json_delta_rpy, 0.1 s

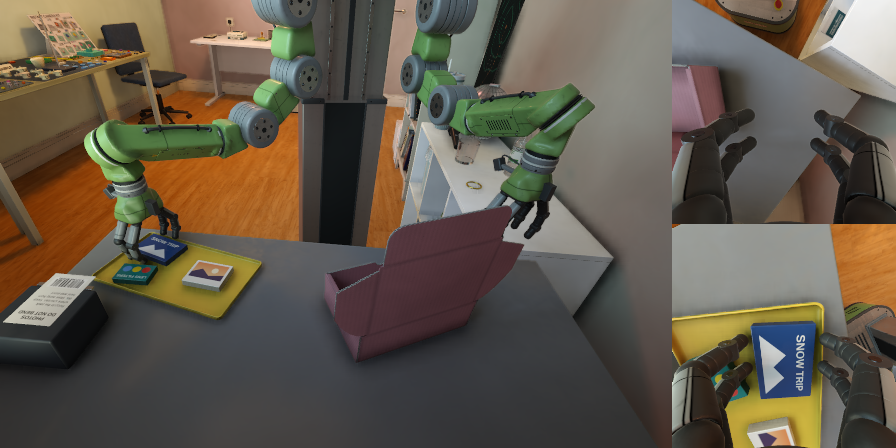R 290 -538 22, -4 3 -100, -83 56 5, 79, tips 19 -47 147, 18 48 147, -18 49 147, -18 -47 147. L 504 229 142, 0 0 -100, -17 98 0, 66, tips 19 41 147, 18 -41 147, -18 -41 147, -18 41 147. Base. Camera 987 -275 541, -80 21 -57, 21 98 6

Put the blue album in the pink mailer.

{"right": {"position": {"x": 0.6, "y": -0.6, "z": -0.7}, "rotation": {"roll": -0.1, "pitch": -0.1, "yaw": 0.0}, "grip": 0.47, "index": {"index_x": 0.0, "index_y": -1.2, "index_z": 0.0}, "middle": {"middle_x": 0.0, "middle_y": 5.2, "middle_z": 0.0}, "ring": {"ring_x": 0.0, "ring_y": -0.9, "ring_z": 0.0}}, "left": {"grip": 0.53}}
